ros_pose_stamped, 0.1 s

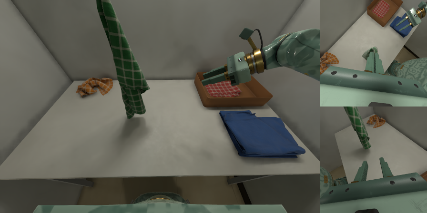R 492 -173 321, 29 75 -60, 94 -35 1, 35. L 523 158 554, 24 -47 -85, -88 -47 1, 2. Base. Head 0 49. Camera 152 0 552, 66 0 -75, 0 -100 0
right_pose: {position: {x: 0.4919, y: -0.1729, z: 0.3213}, orientation: {x: -0.733, y: -0.511, z: -0.371, w: 0.252}}
right_gripper: {position: 0.0352}
left_pose: {position: {x: 0.5228, y: 0.1584, z: 0.5536}, orientation: {x: 0.824, y: -0.495, z: 0.234, w: 0.145}}
left_gripper: {position: 0.0022}
base: {forward: 0.0000, left: 0.0000, turn_left: 0.000}
head: {pan: -0.001, tilt: 0.850}

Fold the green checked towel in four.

right_pose: {position: {x: 0.4854, y: -0.1681, z: 0.3255}, orientation: {x: -0.731, y: -0.504, z: -0.382, w: 0.258}}
left_pose: {position: {x: 0.5236, y: 0.1296, z: 0.5679}, orientation: {x: 0.811, y: -0.511, z: 0.238, w: 0.156}}
left_gripper: {position: 0.0048}
